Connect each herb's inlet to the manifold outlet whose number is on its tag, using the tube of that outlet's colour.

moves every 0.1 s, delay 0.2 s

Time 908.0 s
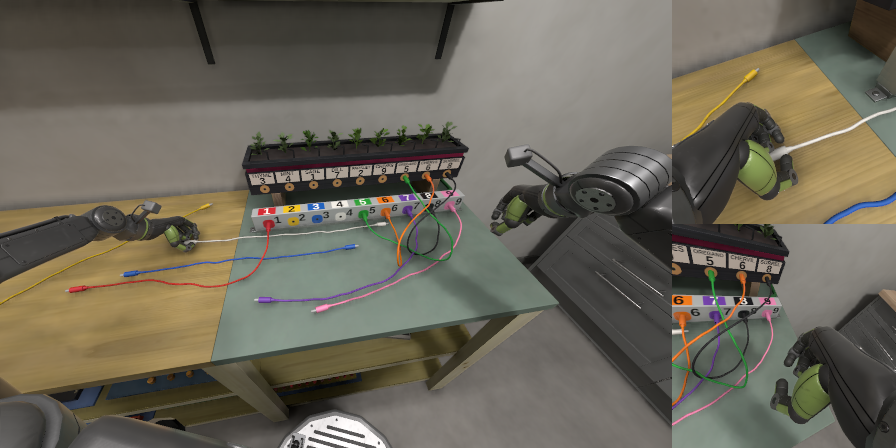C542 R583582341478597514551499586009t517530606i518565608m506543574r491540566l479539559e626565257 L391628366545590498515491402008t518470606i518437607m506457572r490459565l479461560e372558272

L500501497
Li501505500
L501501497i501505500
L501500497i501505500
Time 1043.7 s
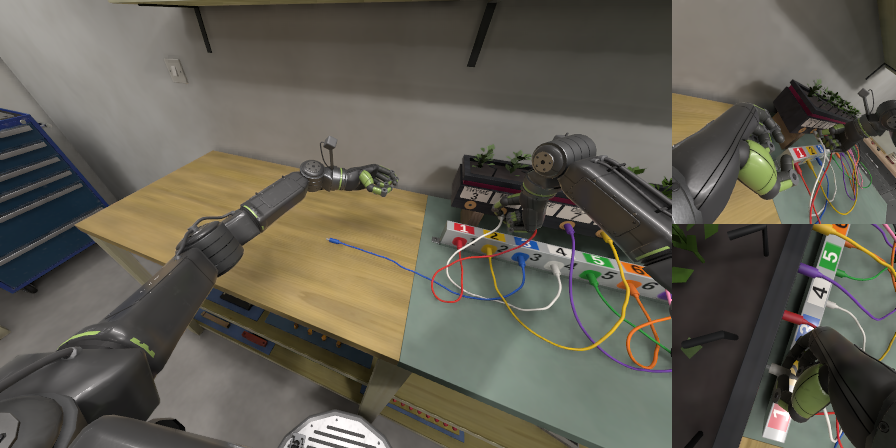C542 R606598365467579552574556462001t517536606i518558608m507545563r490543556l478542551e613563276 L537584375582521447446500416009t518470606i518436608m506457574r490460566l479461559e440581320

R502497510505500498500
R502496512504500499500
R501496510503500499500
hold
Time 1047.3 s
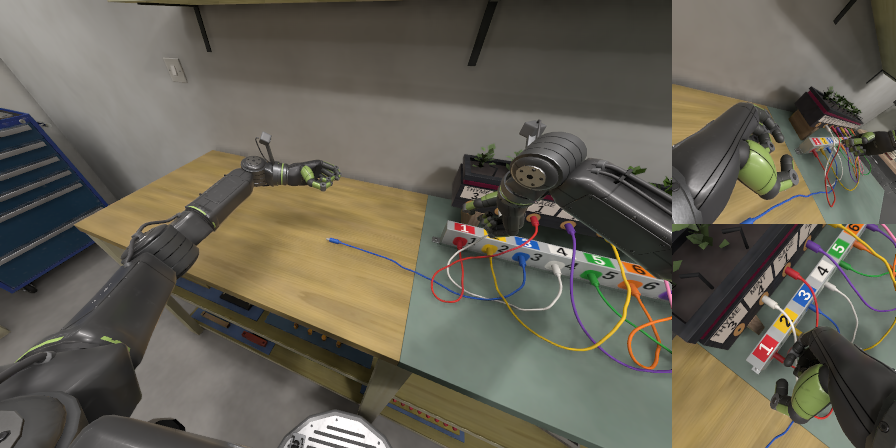C542 R574587353459577549588548499008t517530606i518564608m507543574r490540566l479539559e616561273 L493584382582521447446500416009t518470606i518436608m506457574r490460566l479461559e418579315

R461500506503483495500 L459499505
R461499505502482495500e485497516 L470499503
R461499505503482495500e484495516 L482498501
R462500505503483495500 L493498499
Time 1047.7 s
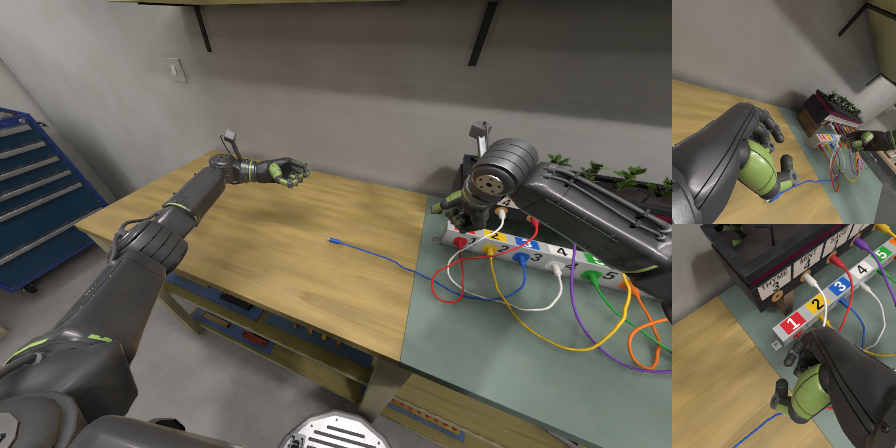C542 R556588356453579540588539525008t517530606i518564608m507543574r490540566l479539559e609561280 L473584385582521447446500416009t518470606i518436608m506457574r490460566l479461559e417575315

R461500506503482495500
R462501506503483495500
R461504506503483495500
R461506506503482495500
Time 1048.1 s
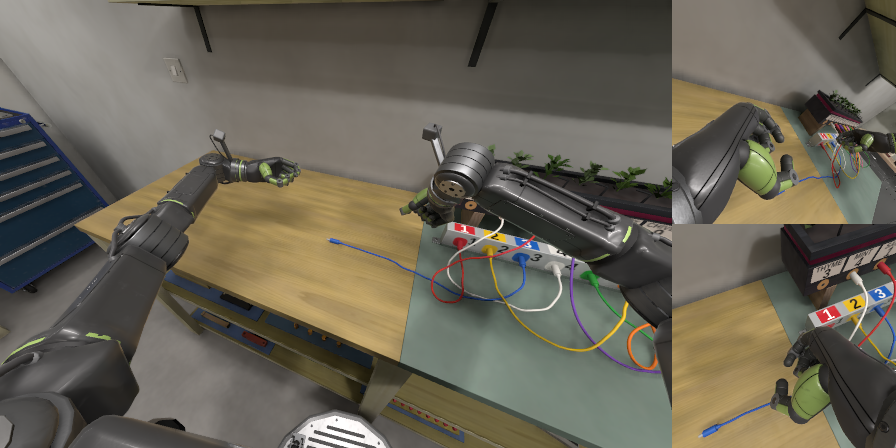C542 R539588358450581530581531550008t517530606i518564608m507543574r490540566l479539559e601561287 L470584385582521447446500416009t518470606i518436608m506457574r490460566l479461559e417574316

R462508505503482495500e478500514
R463510505503483494500e478500513
R465513505503483495500e479504511
R466517505503482495500e479506510
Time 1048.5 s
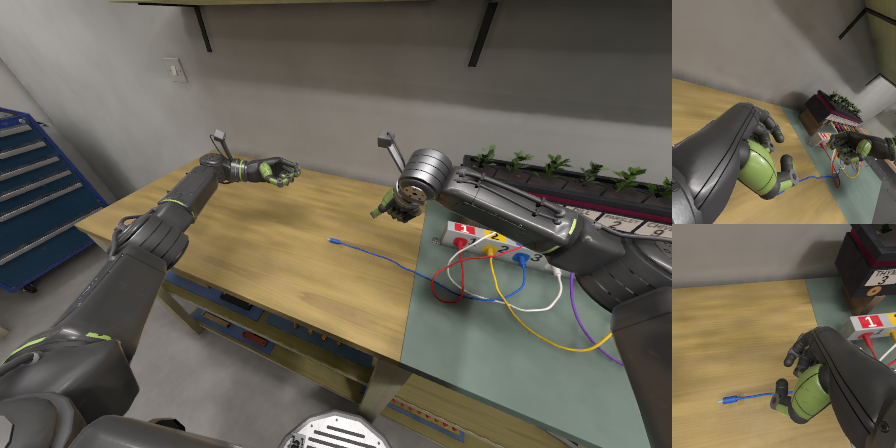C542 R521592360451585520567522571008t517530606i518564608m507543574r490540566l479539559e592561293 L470584385582521447446500416009t518470606i518436608m506457574r490460566l479461559e418574316

R468520504503483495500e480509508
R469523504503483495500e480511507
R473527504503486496500e480513506
R479534502502491498500e483516504
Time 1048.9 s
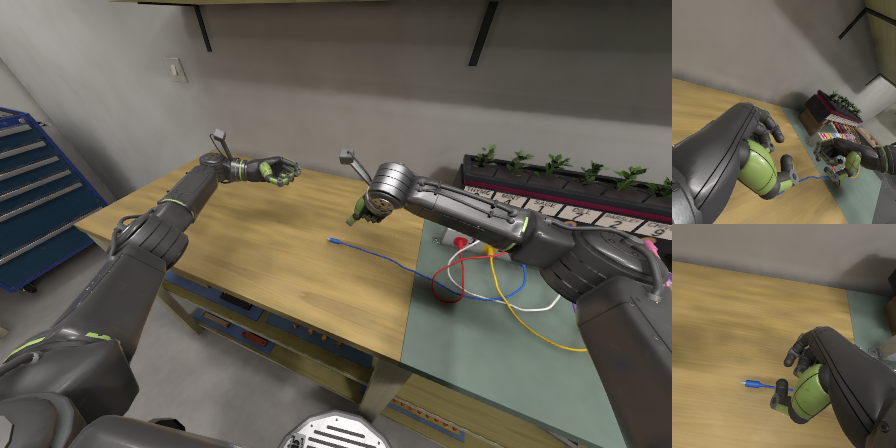C542 R506601363454588511547514587008t517530606i518564608m507543574r490540566l479539559e583564297 L470584385582521447446500416009t518470606i518436608m506457574r490460566l479461559e418574316

R486533500501496499500
R495528499501499500500
R500518499
hold
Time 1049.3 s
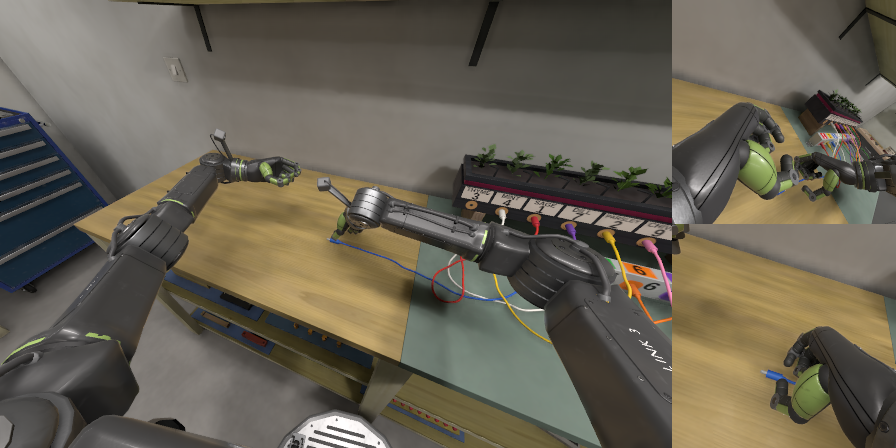C542 R498615364456590507536511593008t517530606i518564608m507543574r490540566l479539559e577571298 L470584385582521447446500416009t518470606i518436608m506457574r490460566l479461559e418574315

R501500499500500500500
hold
L501499498
hold
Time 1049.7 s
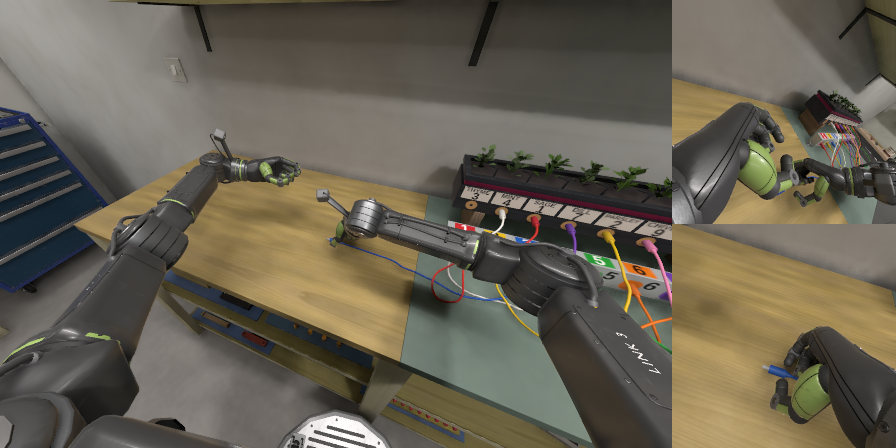C542 R498618364456589507536510593008t517530606i518564608m507543574r490540566l479539559e577572297 L470584385582521447446500416009t518470606i518436608m506457574r490460566l479461559e418574316

hold
R503498498
hold
hold
R501499499
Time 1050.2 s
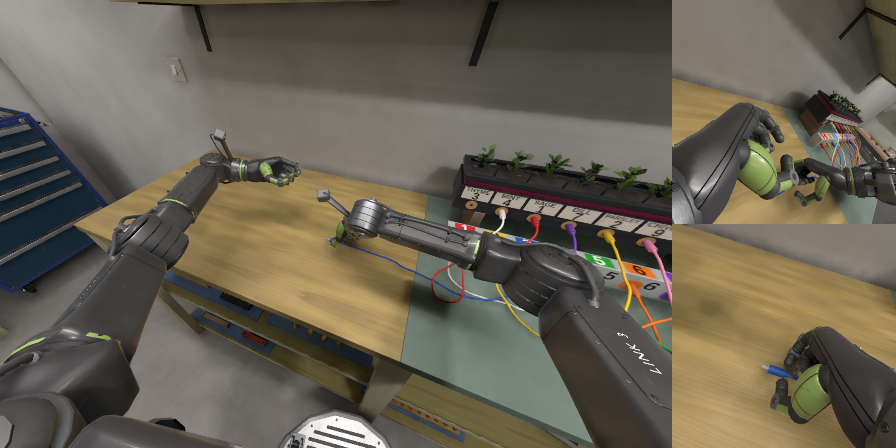C542 R498618364456589507536510593008t517530606i518564608m507543574r490540566l479539559e578572297 L470584385582521447446500416009t518470606i518436608m506457574r490460566l479461559e418574316

hold
R501500499
R501505503500499500500
R501511507
R501515506500499500500
R501516503
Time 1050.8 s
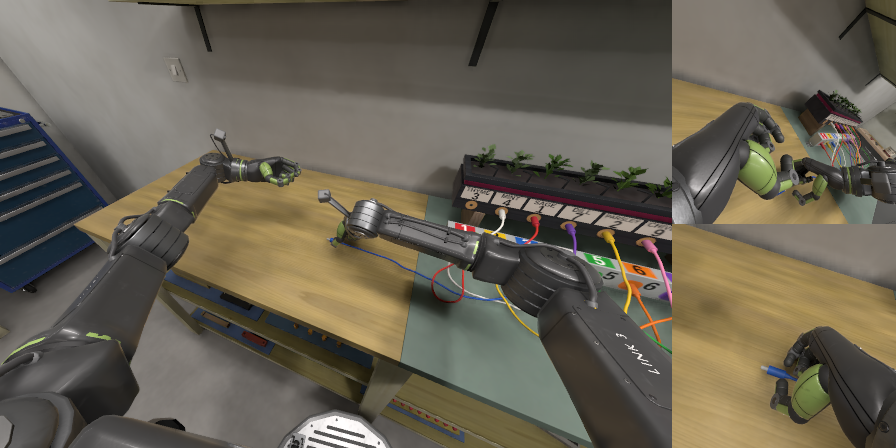C542 R498621366456590507536511593008t517530606i518564608m507543574r490540566l479539559e577573297 L470584385582521447446500416009t518470606i518436608m506457574r490460566l479461559e418574316

R501514500
R501509499
R500505498
hold
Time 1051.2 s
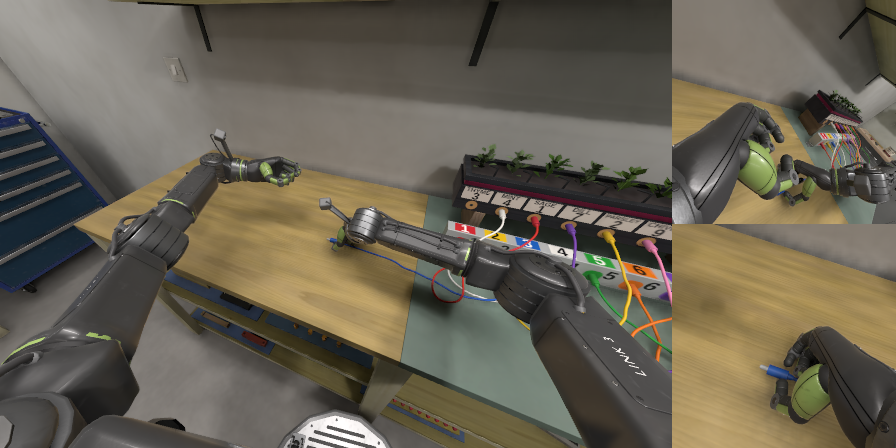C542 R499626367456589507535510593008t517530606i518564607m507543574r490540566l479539559e576577297 L470584385582521447446500416009t518470606i518436608m506457574r490460566l479461559e418574316

Ri499501502
hold
Rt500504500i499497502
Ri500497502
R500503497t500504500
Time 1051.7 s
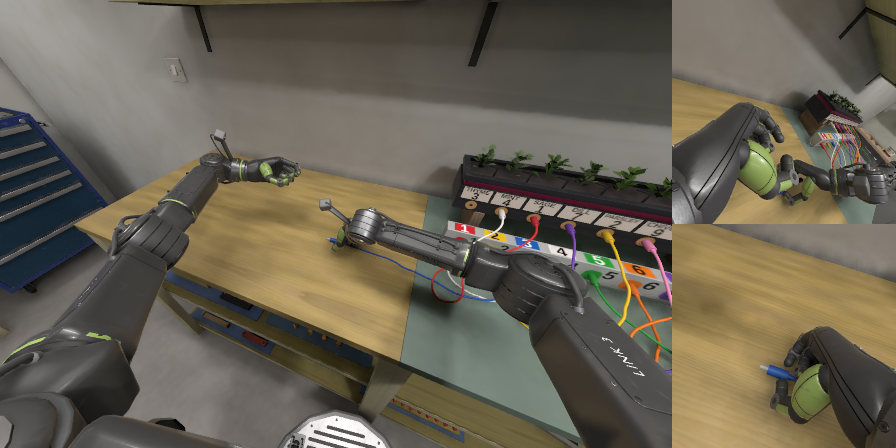C542 R499627367456589507535510593008t517530606i518563606m507543574r490540566l479539559e576577297 L470584386582521447446500416009t518470606i518436608m506457574r490460566l479461559e418574316

Rt500503500i500496501
Rt500497500
R500502497t500499499i500500501
R500500497t501503498i501498499m500500498r500500498l500500499e499497501
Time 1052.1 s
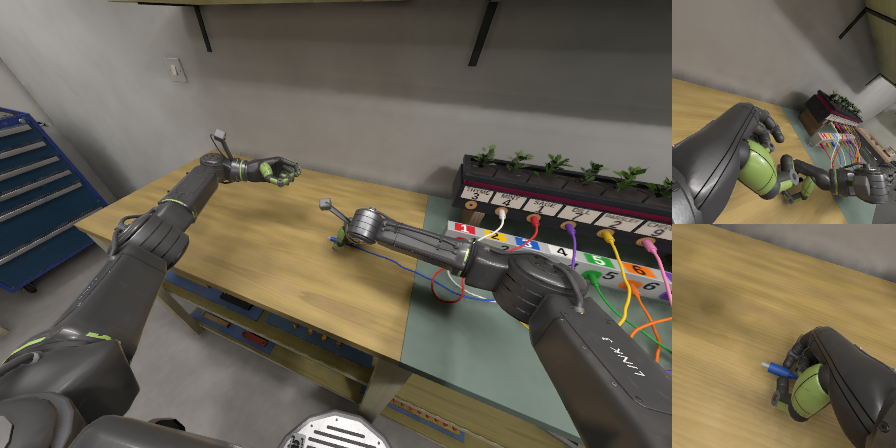C542 R499627367456590507535510593002t517534606i518560607m507543574r490540566l479539559e576577297 L470584386582521447446500416009t518470606i518436608m506457574r490460566l479461559e418574316

Rt501509496i501495497m500500497r500500497l500500497
Ri501494497m500500497
Rm500500497r500500497
Rt501507498i501493498m500500497r500500497l501501498
